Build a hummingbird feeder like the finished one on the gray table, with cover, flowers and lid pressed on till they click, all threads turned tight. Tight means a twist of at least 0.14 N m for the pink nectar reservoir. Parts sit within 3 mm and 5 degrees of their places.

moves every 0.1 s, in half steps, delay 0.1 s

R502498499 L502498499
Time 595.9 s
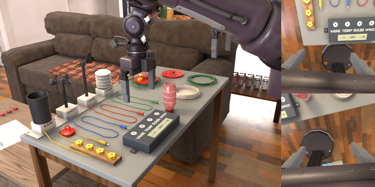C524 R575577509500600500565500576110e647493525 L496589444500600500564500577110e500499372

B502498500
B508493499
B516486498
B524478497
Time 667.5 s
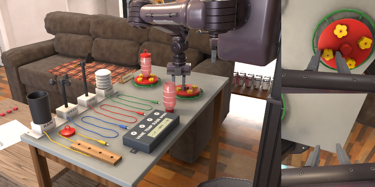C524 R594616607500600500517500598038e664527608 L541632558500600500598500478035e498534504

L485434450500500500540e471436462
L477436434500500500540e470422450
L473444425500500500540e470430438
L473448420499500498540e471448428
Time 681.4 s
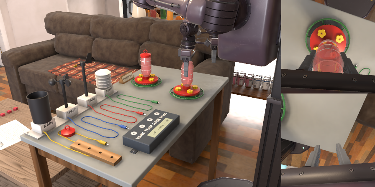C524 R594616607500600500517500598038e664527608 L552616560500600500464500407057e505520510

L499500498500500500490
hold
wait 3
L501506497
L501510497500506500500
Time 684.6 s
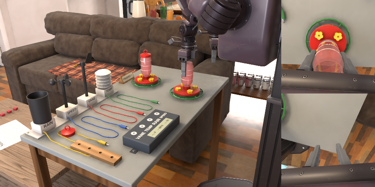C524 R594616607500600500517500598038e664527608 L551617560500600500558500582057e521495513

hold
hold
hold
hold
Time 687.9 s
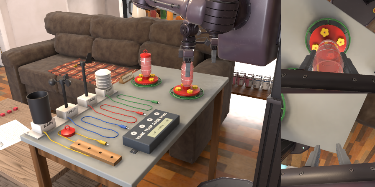C524 R594616607500600500517500598038e664527608 L552617560500600500488500401057e505520510

L501500497500500500490
hold
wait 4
L501506497
L501514497502508499500
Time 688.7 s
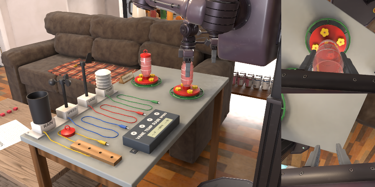C524 R594616607500600500517500598038e664527608 L552617560500600500488500401057e505520511

L500514496502542499500e508492505
L501516497500580500500e512480507
L501514497500596500500e510480505
L501514497500600500500e514480507
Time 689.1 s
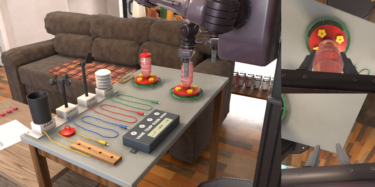C524 R594616606500600500517500598038e664527609 L552617560499600500450500413057e507516511

L501514497499602498500e517478508
L501514497499600498500e516478506
L501514497500600500500e520478509
L501514497500602500500
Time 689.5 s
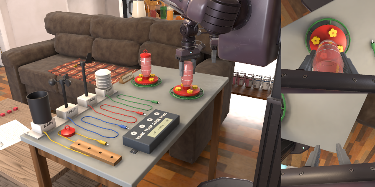C524 R594616606500600500517500598038e664527608 L552617560500600500405500470057e510509512

L501514497499602498500
L501514497500600500500
L501514497500600500500
L503512498500602500500e531476511
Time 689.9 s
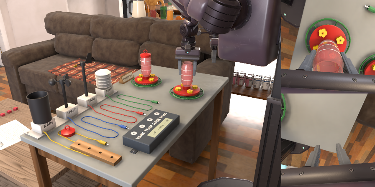C524 R594616606500600500517500598038e664527608 L551617560500600500410500543057e514503512

L503512498498602501500
L502512496498600501500e518494510
L502512496498600501500e507504507
L502512496498602501500e507506507
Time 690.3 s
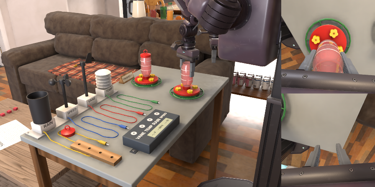C524 R594616606500600500517500598038e664527608 L551617560500600500464500593057e518499513

L502512496498602501500e505508508
L502512496498596501500e505506508
L502516496500576500500
L501518494501554502500
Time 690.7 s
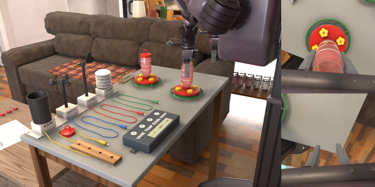C524 R594616606500600500517500598038e664527608 L551617561501600500534500594057e519498513

L501518494501542502500
L501518494501538502500
L501518494501538502500
L501518494500538500500
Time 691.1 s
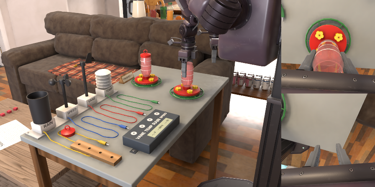C524 R594616606500600500517500598038e664527609 L552617561500600500560500580057e521496514

L500518493500526500500
hold
L498518494
hold
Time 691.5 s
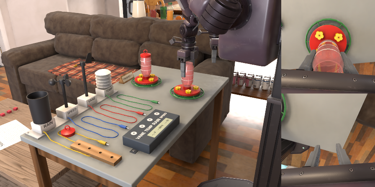C524 R594616606500600500517500598038e664527609 L552618561500600500569500572057e522495514

L498516494
L498510494
L500502493500504500511
L500500493
hold
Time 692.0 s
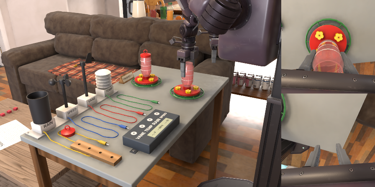C524 R594616607500600500517500598038e664527609 L552618560500600500570500571057e522495513

hold
hold
hold
hold
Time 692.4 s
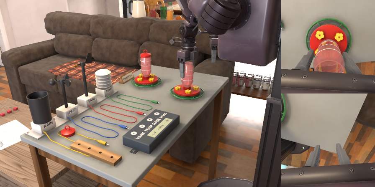C524 R594616607500600500517500598038e664527608 L552618560500600500571500571068e522495513

L499472498
L501442497500498500500
L500418496501482502500
L495406492500462500500
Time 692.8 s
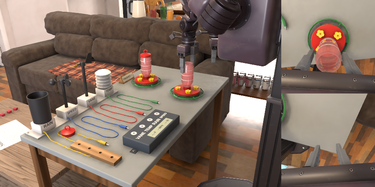C524 R594616607500600500517500598038e664527608 L552607560500600500567500574068e522488508

L479414482500432500500
L461434473500408500504
L443462463500398500500
L430486454499396498500
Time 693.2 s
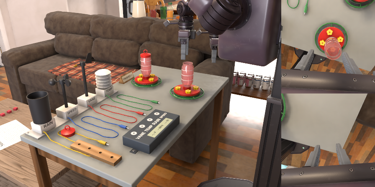C524 R594616607500600500517500598038e664527608 L544592555500600501510500599069e513484496

L425500450499396498500
L427504449500396500500e451518446
L428506451499396503500
L428506451498398501500
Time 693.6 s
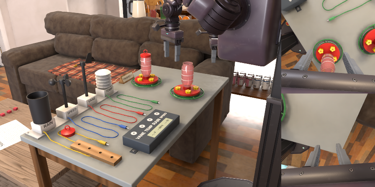C524 R594616606500600500517500598038e664527608 L527593545500600500436500577072e501488483

L425506450500398500500
L425506450500396500500
L426506452500396500500e473522439
L428504451500398500500
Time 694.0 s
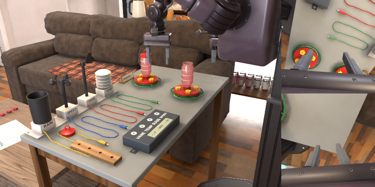C524 R594616606500600500517500598038e664527608 L511594534501600500400501509072e492494468

L428502451501398502500
L428506451499398503500
L426506452498396501500e488524448
L426504452500396500500e493520448
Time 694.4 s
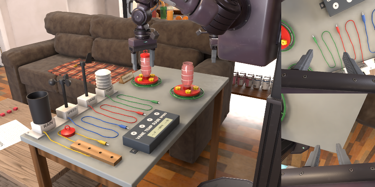C524 R594616606500600500517500598038e664527608 L495595524500600500424500435072e489500454

L426504452500398500500
L426506452500398500500
L427506449498396501500
L428504451498396501500e499520465
